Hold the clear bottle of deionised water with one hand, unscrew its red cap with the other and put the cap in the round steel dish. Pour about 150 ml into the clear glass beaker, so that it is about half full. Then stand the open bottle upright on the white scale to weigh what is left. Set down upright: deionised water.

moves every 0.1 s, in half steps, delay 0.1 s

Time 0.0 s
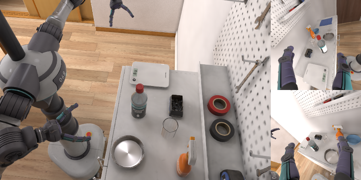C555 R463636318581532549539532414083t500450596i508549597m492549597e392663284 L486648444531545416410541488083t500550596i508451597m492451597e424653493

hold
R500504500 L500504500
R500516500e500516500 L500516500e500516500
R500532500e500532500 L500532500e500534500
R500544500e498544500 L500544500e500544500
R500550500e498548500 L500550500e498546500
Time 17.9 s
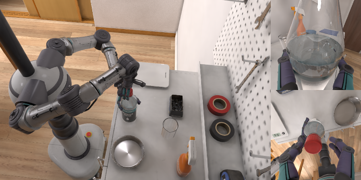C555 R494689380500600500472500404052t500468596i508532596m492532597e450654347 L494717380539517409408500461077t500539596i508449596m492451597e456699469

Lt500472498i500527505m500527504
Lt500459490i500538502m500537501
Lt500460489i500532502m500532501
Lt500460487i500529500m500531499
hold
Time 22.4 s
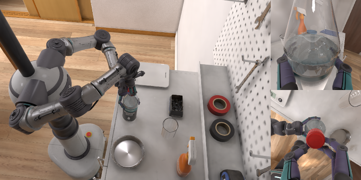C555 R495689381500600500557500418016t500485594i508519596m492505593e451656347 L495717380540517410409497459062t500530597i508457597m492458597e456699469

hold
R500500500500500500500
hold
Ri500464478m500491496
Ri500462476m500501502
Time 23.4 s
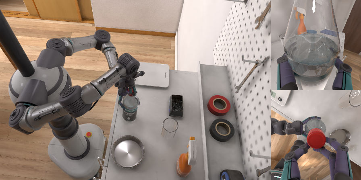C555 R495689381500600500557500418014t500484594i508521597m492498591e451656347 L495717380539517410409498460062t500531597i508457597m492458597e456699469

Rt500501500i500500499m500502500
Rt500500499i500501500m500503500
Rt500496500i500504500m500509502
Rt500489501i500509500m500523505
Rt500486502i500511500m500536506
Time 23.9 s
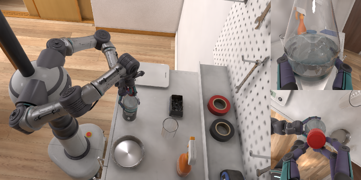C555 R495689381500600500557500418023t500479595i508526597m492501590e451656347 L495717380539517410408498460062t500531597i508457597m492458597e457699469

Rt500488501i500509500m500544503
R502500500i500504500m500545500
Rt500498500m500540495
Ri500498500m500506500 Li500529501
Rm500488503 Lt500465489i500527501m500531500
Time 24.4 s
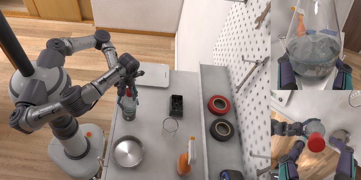C555 R495689381500600500557500418061t500468596i508533597m492549592e451656347 L494717380539517409408499461061t500532597i508459597m492459597e456699469

R500500500500512500500m500483504 Lt500482498i500513502m500515502
R500500502500528500500m500488502 Lt500501500i500500501m500500501
R500500502500546500500 Lm500499500
R498498500502558500500 Lt500499500i500500501
R498498500502560500500 Lt500498500i500501500m500500501
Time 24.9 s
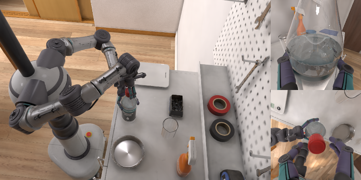C555 R495689381500600500534500406052t500468596i508532597m492532596e451656348 L494717380539517409408500461069t500536596i508456597m492456597e456699469

R498500498500558502500 Lt500498501i500501501m500500501
R498500500500552502500 Lt500503501i500498501m500497501
R498500500500544500500 Lt500509500i500496500m500496500
R498500500500536500500e502502498 Lt500511499i500496499m500496499
R498500498500528500500 Lt500510498
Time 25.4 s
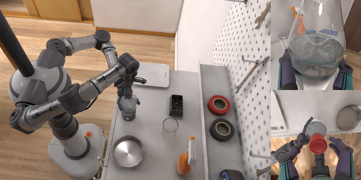C555 R494689381500600500486500401052t500468596i508532597m492532596e450654348 L494717380539517409408500461080t500543597i508452597m492451597e456699469

R500500498500518500500 Lt500504499
R498498500 Lt500499500i500499500
Lt500494501i500501501m500504501
Lt500494501m500506501
Lt500495500i500502501m500505500
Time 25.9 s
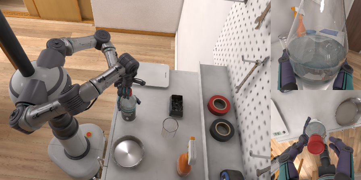C555 R494689381500600501475501403052t500468596i508532597m492532596e450654348 L494717380539517409408500461083t500546596i508449596m492452597e457699469

Lt500497500m500504500
Lt500498499m500503499
Lt500498500m500504500
Lt500498500m500504500
Lt500498500m500505500
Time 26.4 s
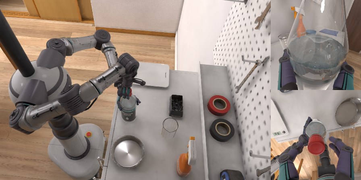C555 R494689381500600501475501403052t500468596i508532597m492532596e450654348 L494717380539517409408500461076t500541596i508449596m492459597e457699469

Lt500501501i500503501m500501500
Lt500483502i500517505m500513502
Lt500466497i500530505m500526500
Lt500457490i500535502m500535496
Li500529501m500535495
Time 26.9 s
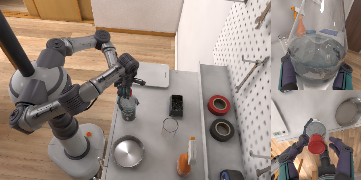C555 R494689381500600501475501403052t500468596i508532597m492532596e450654348 L494717380539517409408500461063t500536597i508460599m492462597e457699469

Lt500461489m500536494
Li500523501
Lm500536494
Rt500498500m500499500
Rt500502500i500497500m500496500
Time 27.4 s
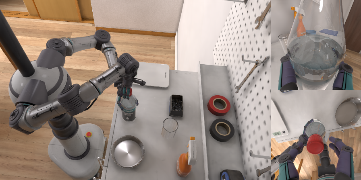C555 R494689381500600501475501403052t500468596i508532597m492532596e450654348 L494717380539517409408500461060t500534596i508462599m492463597e456699469

R498500500498500500500t500503500i500496500m500495500
R496500500t500504500i500496500
Rt500503500i500497500
hold
Rt500503500i500497500m500496500
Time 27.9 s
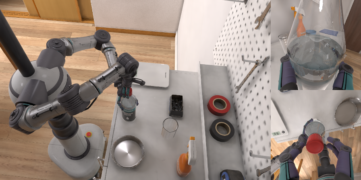C555 R494689381500600500475500403044t500472596i508527597m492527596e450654348 L494717380539517409408500461060t500534596i508462599m492463597e456699469

Rt500512498i500490498m500490499
Rt500501500i500499500m500500501
Rt500500501i500499500m500500501
Rt500498501i500499501m500498501
Ri500495500m500495500
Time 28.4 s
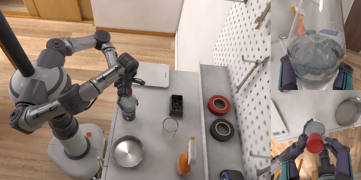C555 R494689381500600500475500403036t500475596i508523597m492523597e450654348 L494717380539517409408500461060t500534596i508462599m492463597e456699469

Rm500494500
Ri500495500m500494500
Ri500495500m500494500
Ri500495500m500498499 Li500522501m500537494
Ri500495500
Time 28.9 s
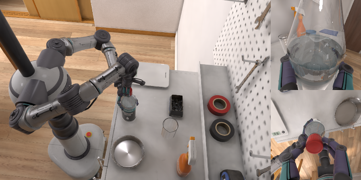C555 R494689381500600500475500403031t500475597i508517597m492517598e450654348 L494717380539517409408499461060t500534596i508462599m492463597e456699469

Rt500510498i500494498m500491497
Rt500525490i500483493m500480492
Rt500529487i500480490m500477490
Ri500480490
Rt500528487i500478490m500476489
Rt500528487m500475489
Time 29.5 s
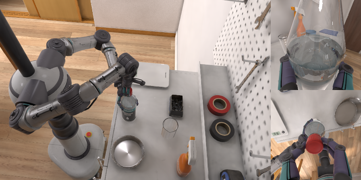C555 R494689381500600500475500403026t500478595i508515596m492516597e450654348 L494717380539517409408500461060t500534596i508462599m492463597e456699469

Rt500529486i500477489m500475488
Rm500474488
Rt500530485
Rt500531484i500476488m500473487
Rt500532483i500475487m500473486
Rm500472486
Rt500532482i500474486m500472485
Rt500535479i500472484m500470483 Li500521501m500538493
hold
R500498498500492500500
R502498498500474500500
R504498498500464500500
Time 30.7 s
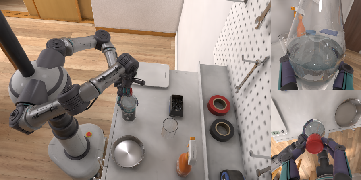C555 R494689381500600499480499402026t500478595i508515596m492515597e450654348 L494717379539517409408500461060t500533596i508462598m492463597e457699469

R506498499500462500500
R506498499500462500500
R504498500500464500500
R502498500500466500500
R500498500500466498500i500475486
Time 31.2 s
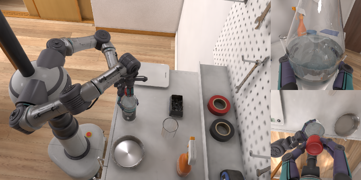C555 R495689381500600499515499401025t500478595i508512596m492516597e451655349 L494717379540517410409500459060t500533596i508461598m492462597e457699469

R500498502502468498500
R500498502502468500500 Lt500464490i500521501m500540493
R498498502500466502500i500482490m500468481
R498498502500466500500
R496498502500466500500
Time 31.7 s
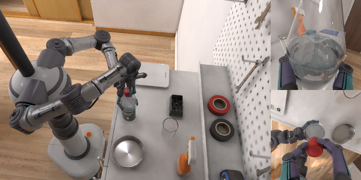C555 R496689381500600500543500410015t500483594i508501592m492516597e451656350 L494717379539517410408501460060t500533596i508462598m492462597e457699469

R496498500500466500500t500530481i500494497m500466478e503504494
R496498498500472500500t500528482i500505504m500463475
Rt500526483i500509507m500462474
hold
Rt500525484i500486490m500461475 Li500518501
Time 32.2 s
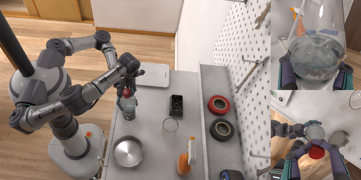C555 R496689382501600500559499419011t500488593i508502594m492517597e451656349 L494717379539517410408502461060t500534596i508462598m492462597e457699468

hold
R500500500500500500500
Ri500495497m500461474
hold
hold
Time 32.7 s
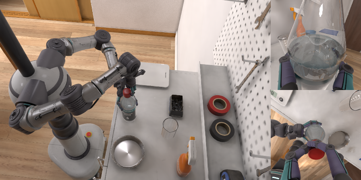C555 R496689382501600500560499420004t500488593i508490587m492516597e451657350 L494717379539517409408502461060t500534596i508462598m492462597e457699468

Rt500524486i500497498m500464478
Rt500512495i500499499m500481493
Rt500500499i500501500m500500501
Rt500500499m500501500
Rt500500499i500501500
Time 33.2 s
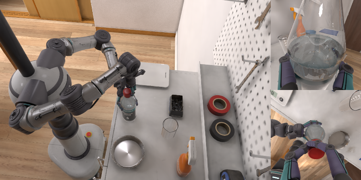C555 R496689382501600500560499420009t500484594i508490587m492519598e451657349 L494717379539517409408502461060t500534596i508462598m492462597e457699468

R498500498i500502500m500499499
Rt500500499i500503501m500500499
Rt500496501i500510504m500503500
Rt500489502i500526508m500507499
Rt500483502i500540508m500509499
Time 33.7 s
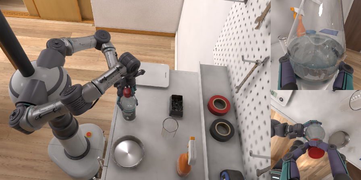C555 R496689382501600500560499420019t500480595i508497589m492523597e451657349 L494717379539517410408501461060t500534596i508462598m492462597e457699468

Rt500483501i500546505m500510499
Rt500491500i500544497m500506500
Rt500498500i500513499
Rt500502500i500495501
Ri500488503
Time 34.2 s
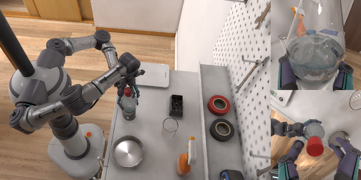C555 R496689382501600500559499420058t500466596i508540595m492531597e451657349 L494717380539517409408500461060t500533596i508462598m492462597e456699469

R498498498500514502500t500502500
R494498499500534502500
R494498499500552500500
R494498499500562500500
R494498501500564500500i500499500
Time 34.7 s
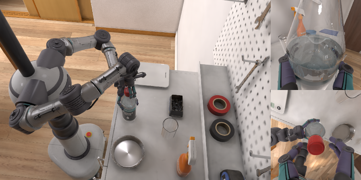C555 R495689381500600500528500404053t500468596i508532597m492531597e450655349 L494717380539517409408500461060t500533596i508462598m492462597e456699469

R496500500500560500500 Li500520501m500541492
R496500498500554500500
R496498498500546500500e500500496
R496498500500536502500
R498500500500528502500
